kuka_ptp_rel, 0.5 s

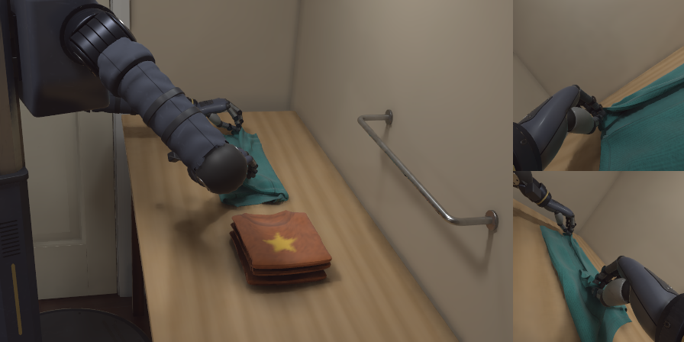R joints 36 55 -90 115 -46 -38 103, 452 -120 41, 46 26 -85, 74 42 53, 1, tips 15 42 123, 21 58 125, 4 59 126, -13 61 123, -29 61 110. L joints 7 23 -25 88 -4 -7 29, 609 159 36, 63 -21 -74, -71 23 -67, 0, tips 13 -47 122, 22 -53 125, 3 -59 126, -13 -58 122, -29 -61 110. Torso joints 737. Camera -372 -1442 864, 49 74 -46, 85 -52 7

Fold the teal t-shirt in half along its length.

R: PTP_REL {A1 -0.04, A2 0.28, A3 -0.18, A4 0.86, A5 0.65, A6 -0.47, A7 -0.74}
R: GRIP(31.2)
R: SET_thumb({thumb_x -0.2, thumb_y -5.4, thumb_z 0.1})
R: SET_index({index_x -0.3, index_y 2.5, index_z -1.3})
R: SET_middle({middle_x 0.3, middle_y 4.0, middle_z -2.4})
R: SET_ring({ring_x 0.7, ring_y 2.7, ring_z -0.7})
R: SET_little({little_x 0.7, little_y 4.1, little_z -0.7})
L: PTP_REL {A1 -0.30, A2 1.36, A3 -0.60, A4 1.31, A5 0.72, A6 -0.60, A7 0.36}
L: GRIP(30.7)
L: SET_thumb({thumb_x -0.3, thumb_y 5.1, thumb_z 0.3})
L: SET_index({index_x 0.1, index_y -3.5, index_z 0.2})
L: SET_middle({middle_x 0.2, middle_y -3.1, middle_z -0.4})
L: SET_ring({ring_x 1.2, ring_y -3.1, ring_z 0.0})
L: SET_little({little_x 0.5, little_y -1.5, little_z -0.1})
